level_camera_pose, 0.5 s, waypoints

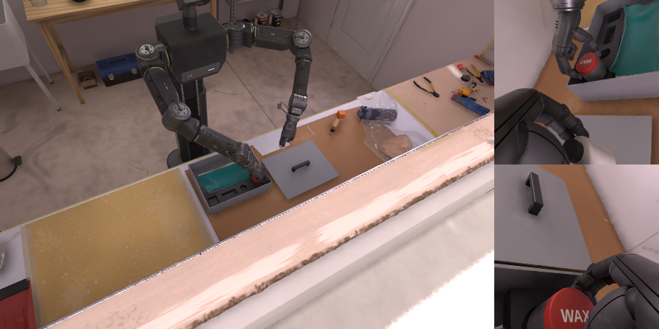R 134 1169 723, 0 100 0, 97 0 -23, 48, tips 11 7 104, 20 68 105, 6 68 105, -9 36 47, -18 35 43. L 253 1105 896, 0 100 0, 30 0 95, 25, tips 12 -19 105, 20 -56 106, 6 -57 105, -9 -36 47, -18 -35 42. Base. Camera 1248, 6 83 56, 100 -7 0
R534792431500600500597500477048t500500500i500500500m500500500r500500500l500500500 L563776474500600500530500595025t500500500i500500500m500500500r500500500l500500500 B500500500

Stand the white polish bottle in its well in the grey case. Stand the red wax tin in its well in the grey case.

R534794431500600500597500477033t501519498i499491499m500491499r500499500l501499501 L563776474500600500530500595010t502481495i498511497m499510496r500501500
